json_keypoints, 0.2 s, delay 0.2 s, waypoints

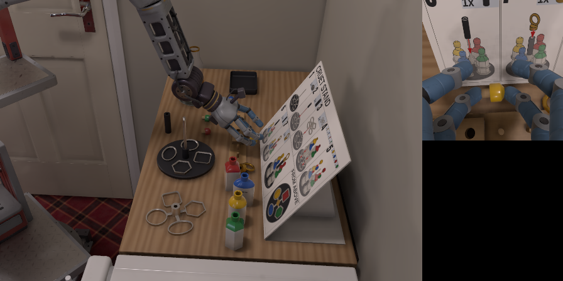R 602 607 61, 61 48 -63, 62 -78 0, 42, tips 18 -29 147, 18 29 147, -18 20 151, -18 -20 151. Base. Camera 1194 -199 827, -54 56 -62, 72 69 0
{"arm": {"points": [529.3, 549.7, 137.4, 583.0, 631.5, 61.3, 621.3, 583.1, 61.4], "thumb": [18.4, -28.8, 146.7], "index": [18.4, 28.9, 146.9], "middle": [-18.4, 19.9, 151.0], "ring": [-18.4, -20.0, 151.0]}, "base": [0.0, 0.0, 0.000]}

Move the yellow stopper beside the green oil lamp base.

{"arm": {"points": [499.1, 543.3, 172.8, 507.4, 640.6, 96.7, 563.4, 617.0, 96.9], "thumb": [18.4, -28.9, 146.7], "middle": [-18.4, 1.6, 145.4], "ring": [-18.4, -1.2, 145.1]}, "base": [-0.1, 0.6, 0.000]}
